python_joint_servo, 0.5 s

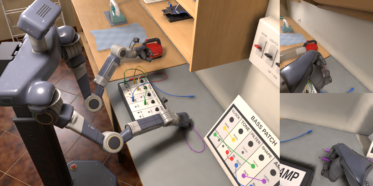R joints 0 52 -54 41 60 -38 15, 638 84 849, -13 47 -87, 96 28 0, 9, tips 17 30 106, 18 64 108, 6 44 75, -10 40 66, -21 39 60. L joints -45 34 70 123 -31 -68 55, 504 366 1072, 78 -6 -62, -8 -100 0, 9, tips 18 -30 106, 18 -64 107, 6 -43 74, -10 -40 66, -21 -39 59. Torso joints 627. Base. Camera 490 -1014 2053, -4 74 -67, 100 2 -3
right.servo_j([0.002, 0.915, -0.941, 0.711, 1.046, -0.659, 0.265])
right.gripper.move(0.009)
right.move_thumb(0.017, 0.030, 0.106)
right.move_index(0.018, 0.064, 0.108)
right.move_middle(0.006, 0.044, 0.075)
right.move_ring(-0.010, 0.040, 0.066)
right.move_little(-0.021, 0.039, 0.060)
left.servo_j([-0.777, 0.592, 1.221, 2.139, -0.543, -1.180, 0.968])
left.gripper.move(0.009)
left.move_thumb(0.018, -0.030, 0.106)
left.move_index(0.018, -0.064, 0.107)
left.move_middle(0.006, -0.043, 0.074)
left.move_ring(-0.010, -0.040, 0.066)
left.move_little(-0.021, -0.039, 0.059)
torso.move(0.627)
base.move(0.000, 0.000, 0.000)

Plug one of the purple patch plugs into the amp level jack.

right.servo_j([0.001, 0.910, -0.940, 0.707, 1.047, -0.654, 0.259])
right.move_ring(-0.010, 0.041, 0.066)
left.servo_j([-0.776, 0.593, 1.221, 2.139, -0.543, -1.180, 0.968])
left.move_index(0.017, -0.064, 0.107)
left.move_middle(0.006, -0.044, 0.074)
left.move_ring(-0.010, -0.040, 0.065)
